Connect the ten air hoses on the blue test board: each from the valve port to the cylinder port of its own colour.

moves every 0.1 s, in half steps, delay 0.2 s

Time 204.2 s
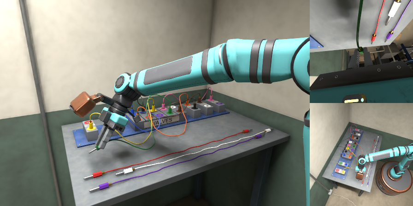C519 R451593409459584466565501424014

R497434566528470477500
R497434566530468479500
R497436568530468479500
R497440568531468481500
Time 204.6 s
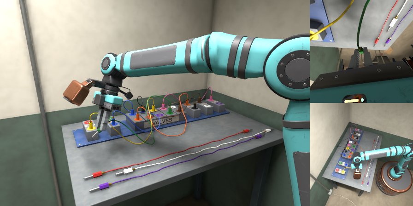C519 R450582421478594473578500437014

R497446568531470483500
R497452566531468485500
R497456566531468485500
R497460566534468486500
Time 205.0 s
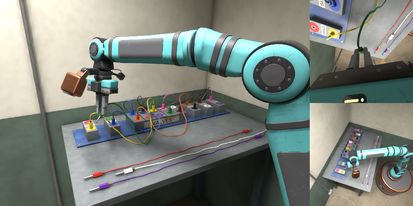C519 R449572433493599488589500454014

R495464567534470488500
R497468566535470490500
R497470566535470492500
R497474566536468494500
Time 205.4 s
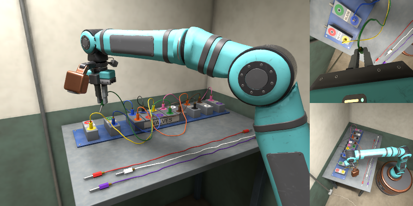C519 R448566444502600507596500471014

R497478566536468496500
R497482566536468498500
R497484566537468500500
R497486566537468502500
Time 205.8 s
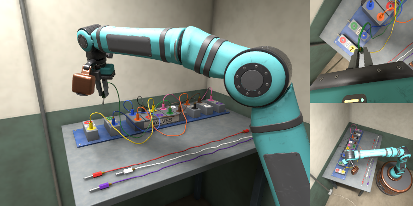C519 R447561456503596527599500490014

R494486565537468502500
R496488564536470504500
R496492564534470507500
R497506558530472507500
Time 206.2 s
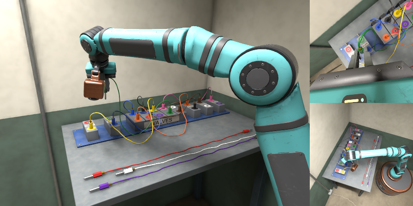C519 R446559468496588547600500509014

R497522550528476508500
R497546533520482506500
R500562520513488503500
R502576510505494503500
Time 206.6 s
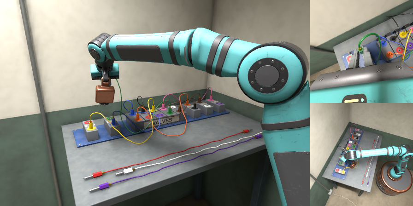C519 R444560478484577561597499525014

R503580503
R504580499
R503572497
R503554497
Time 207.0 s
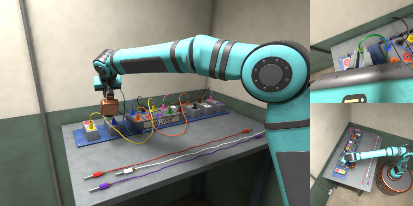C519 R444572481479573565595500530014

R503536497
R504518499
hold
hold
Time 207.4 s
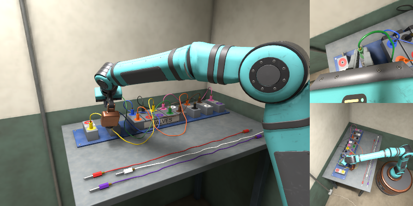C519 R444583481479573565595500530014

hold
R502504500
R502512500
R502522502
R504524501
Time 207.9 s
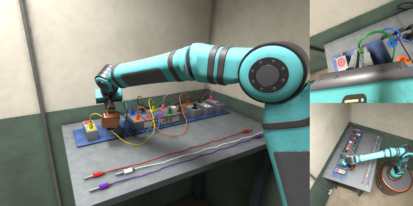C519 R444584481479573565595500530014

R504526499
R504524499
R502524500
R502524500
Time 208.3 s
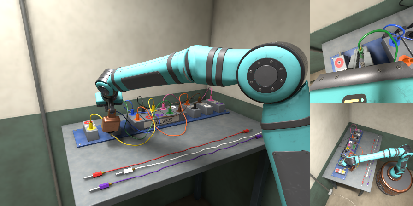C519 R444589481479573565595500530014

R502526500
R502530500
R502534500498500498500
R502534502495500497500
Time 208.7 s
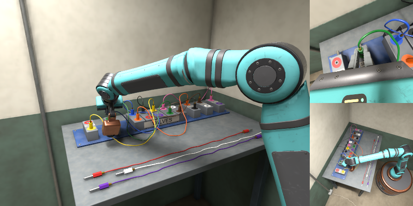C519 R444593481479573565595500530014

R502540502
R502540502491502498500
R502532502493500497500
R502534502
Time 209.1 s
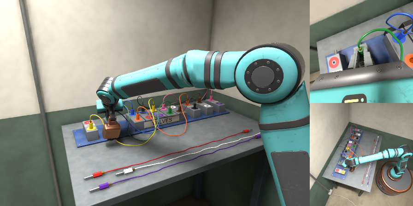C519 R444597481479573565595500531014

R502536502
hold
hold
hold
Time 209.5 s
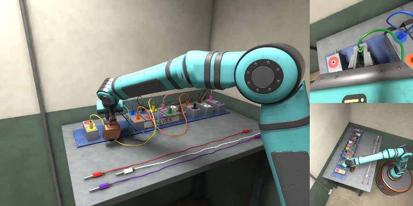C519 R444597481479573565595500531014

R502514502495502497500
R502498502498502498500
R502494502
R502494500500500500510
R504494499500500500500
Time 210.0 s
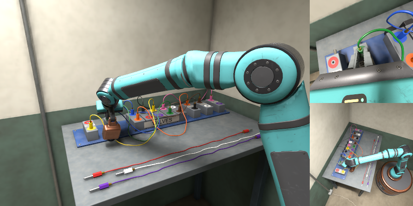C519 R444597481479573565595500530014

R504494499
hold
R502494500
R503482495
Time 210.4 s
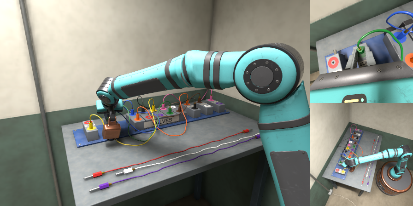C519 R444597481480573565595500530024

R506464488500502502500
R508438482497508505500
R511420475496518509500
R515412474491534516500
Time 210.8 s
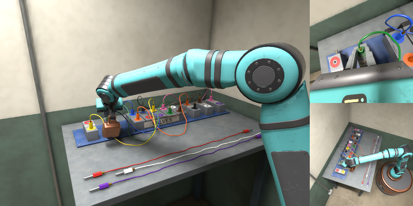C519 R444595481480573565595500530024

R524412472489552525500
R550426476486572538500
R579444478488586546500
R618470486491596551500
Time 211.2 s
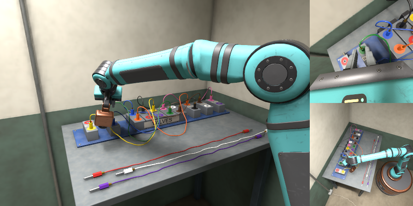C519 R447579476486575565599512508024

R647492489493600553500
R667508495498602554500
R675516495500604555500
R677518495506604554500
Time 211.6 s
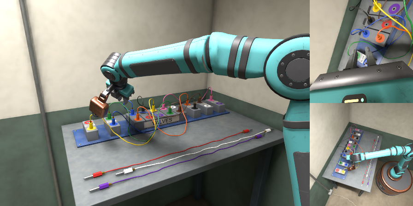C519 R467575474500577564580539454024

R678518497510604553500
R678518497513602550500
R678518499515602550500
R678518497519602549500
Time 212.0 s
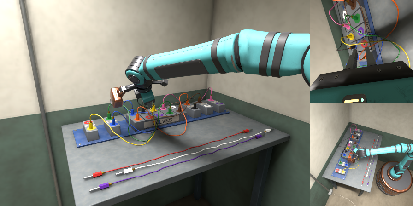C519 R497578473514577563524559423024

R680516496523602548500
R678516497527600545500
R678518497529600545500
R678518497532600542500
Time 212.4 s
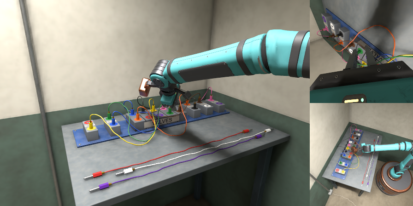C519 R527582473528576558459564435024

R677518495534598540500
R677516493537598539500
R675516493539596536500
R674518491543596535500
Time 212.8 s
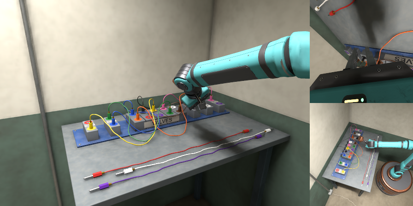C519 R554585473540575552421557477024

R670520492546594531500
R656526491547592528500
R636534496546586522500
R602544499543574517500
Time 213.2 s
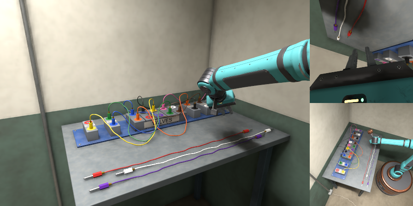C519 R587589472552574543417533545024

R570550503538562512500
R540546503530548507500
R523538503522534505500
R513526501513522503500
